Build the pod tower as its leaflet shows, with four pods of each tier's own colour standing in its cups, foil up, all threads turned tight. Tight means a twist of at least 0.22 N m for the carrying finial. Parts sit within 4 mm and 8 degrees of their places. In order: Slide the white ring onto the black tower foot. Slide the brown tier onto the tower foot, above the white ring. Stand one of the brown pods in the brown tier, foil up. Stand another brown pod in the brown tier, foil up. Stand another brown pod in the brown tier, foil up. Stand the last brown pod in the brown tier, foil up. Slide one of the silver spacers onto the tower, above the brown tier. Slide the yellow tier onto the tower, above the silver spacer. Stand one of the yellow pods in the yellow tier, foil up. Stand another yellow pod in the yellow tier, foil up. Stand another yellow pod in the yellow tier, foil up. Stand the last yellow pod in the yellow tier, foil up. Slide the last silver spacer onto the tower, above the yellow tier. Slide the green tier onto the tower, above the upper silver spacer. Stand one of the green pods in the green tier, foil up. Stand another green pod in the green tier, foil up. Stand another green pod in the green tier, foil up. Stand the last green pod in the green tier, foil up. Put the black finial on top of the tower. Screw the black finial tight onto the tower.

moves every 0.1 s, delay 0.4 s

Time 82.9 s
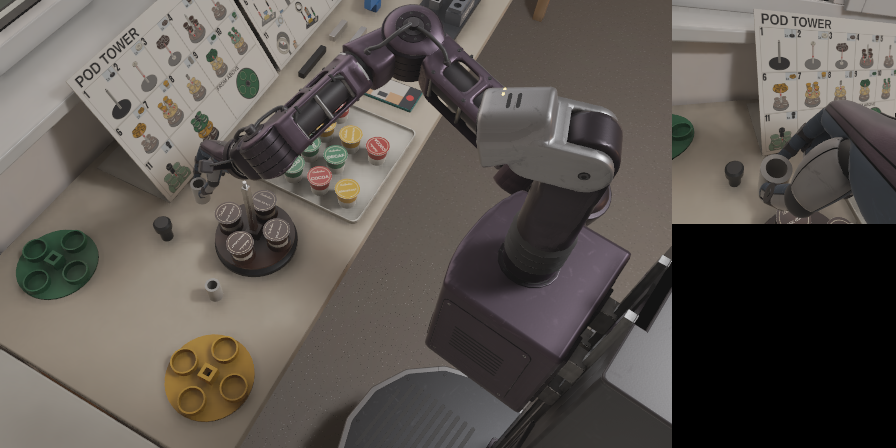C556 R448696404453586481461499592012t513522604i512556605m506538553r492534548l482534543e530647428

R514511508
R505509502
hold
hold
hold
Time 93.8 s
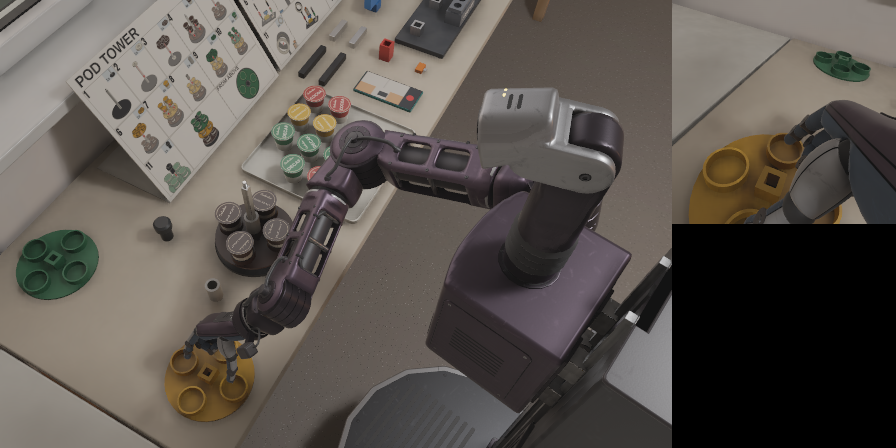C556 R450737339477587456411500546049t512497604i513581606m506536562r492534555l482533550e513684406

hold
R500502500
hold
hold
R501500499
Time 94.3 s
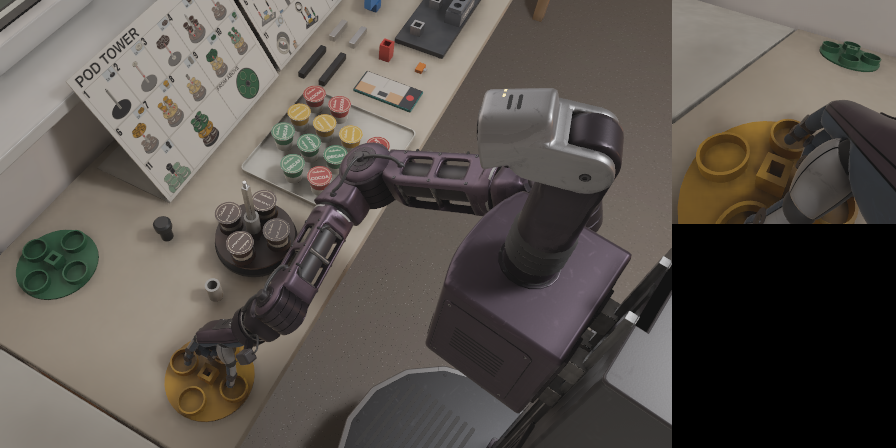C556 R449744340478587456411500545049t512497604i513581606m506536562r492534555l482533550e517696405

Rt500512500i500489500
hold
Rt500512500i500490500
Rt500499500i500501500
Rt501506500i501494500m500500499l501500499
Rt501514499i501486499m500500497r500500497l501500498
Rt501520498i501480498
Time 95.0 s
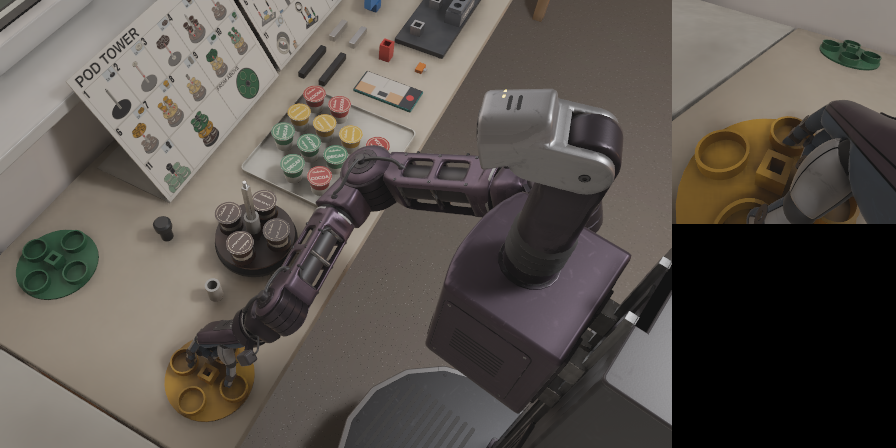C556 R449745340478587456411500545037t512505605i513573606m506536562r492534555l482533550e517697405

Rm500500497l501500498
R500492500t501521498i502479498m500500497r500500498l500500498e502502501
R500477501r500500498e501497504
R502463504m500500497r500500498l500500498e498483511
R503452510r500500498e497472517
R504449519e501467524
R506450526500499500500i501479497m500500498r500500498l500501498e507468528
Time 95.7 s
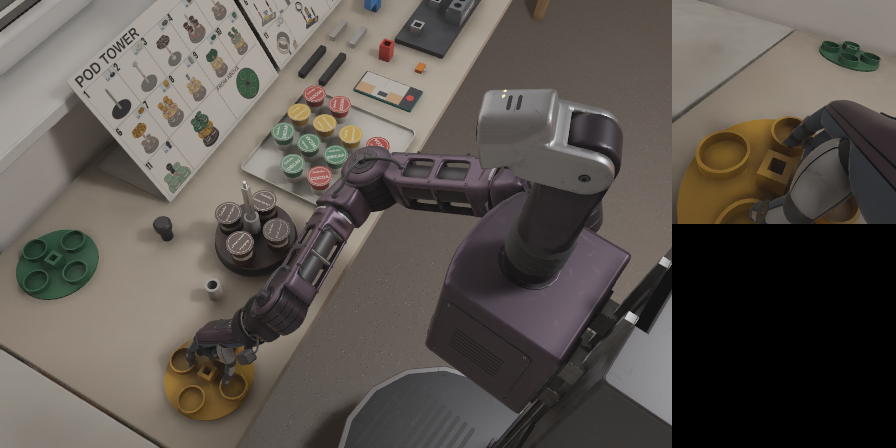C556 R449743340478587456411500545035t512507605i513572605m506537558r492534552l482533547e518697405

R508454533500498500500e513468532
R509459539e519470534
R510463543500498500500m500501499r500501499l500501499e524472534
R510466546e529474534
R511468547500498500500e531475531
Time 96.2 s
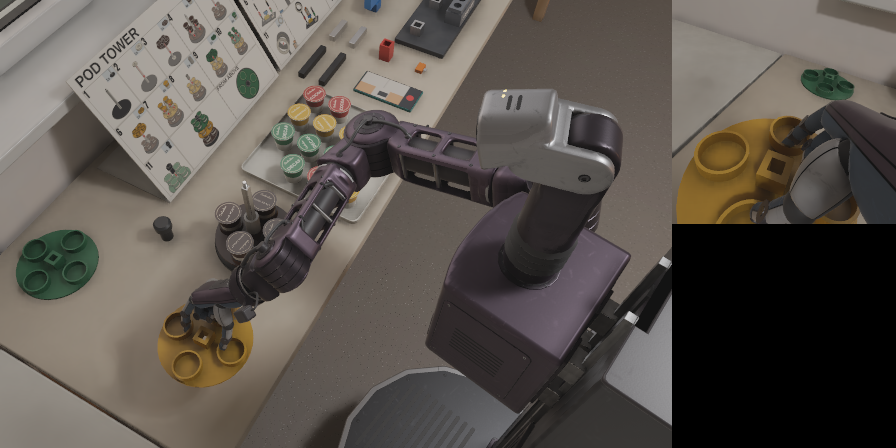C556 R451720348478587455410500545035t512506605i513572606m506537555r492534549l482534545e518685413

R511469547e534482529
R511469547500498499500t502522497m500500499r500501499l500500499e534486525
R510469547e532484521
R510471547500498500500e532483519
R510472548500498500500
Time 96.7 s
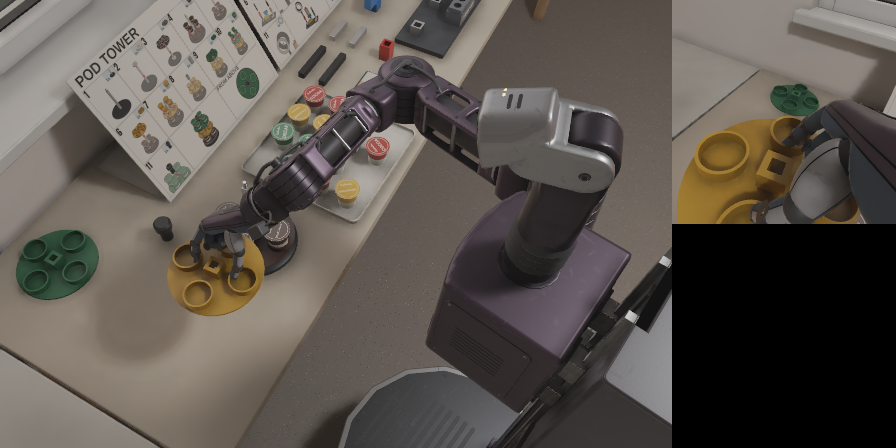C556 R456703370479587455409500542035t512506605i513572605m506537553r492534548l482535543e530671430

R511481548501498500500
R511497547501498500500
R508513536
R504522520
R502521505
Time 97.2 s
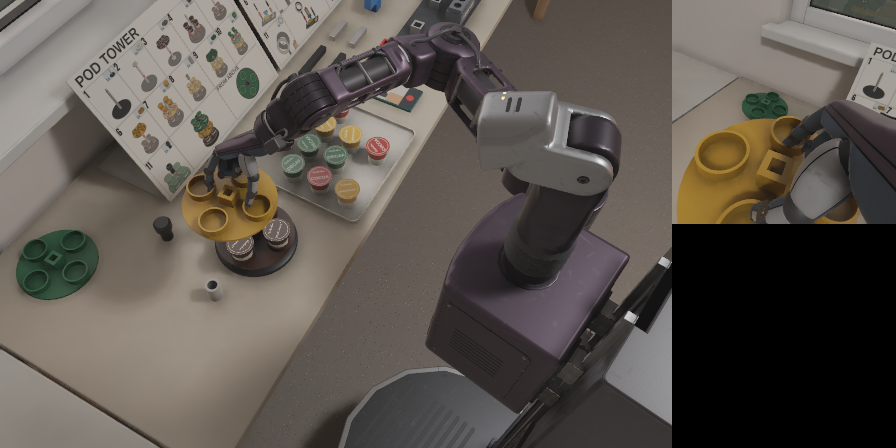C556 R461689395481587454408500539035t512507604i513572605m506537552r492535547l482535543e546664441

R500512499
hold
R500500499t503521498r499501500
hold
hold
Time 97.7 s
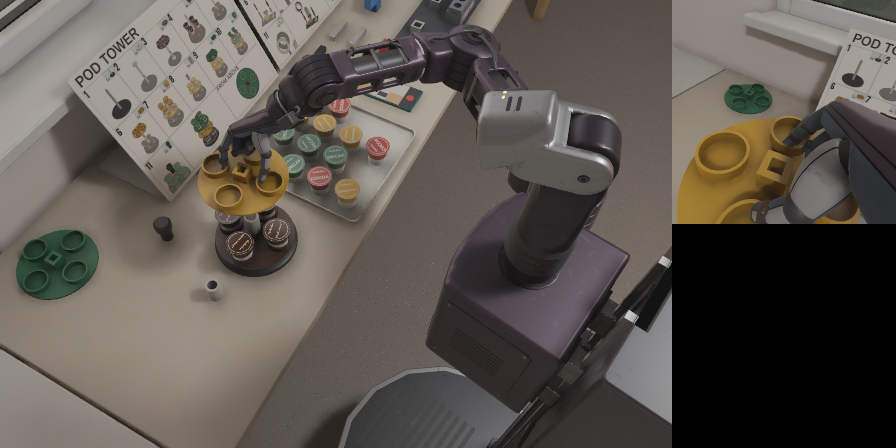C556 R464696407482587454407500538035t512507604i513572605m506537552r492535547l482535543e556668444

hold
R500499498
R500498497
hold
hold
